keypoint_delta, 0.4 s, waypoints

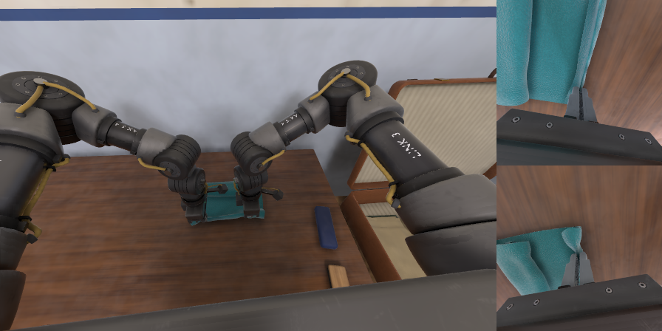R 6 557 264, 0 100 -4, 9 -3 -100, 5. L -156 557 247, 1 100 -4, 9 -4 -100, 3. Base. Head -6 49. Camera 723, 0 75 66, 100 0 0

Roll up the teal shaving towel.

R498469530502500477501497486 L499469530499498488500501478 E501500
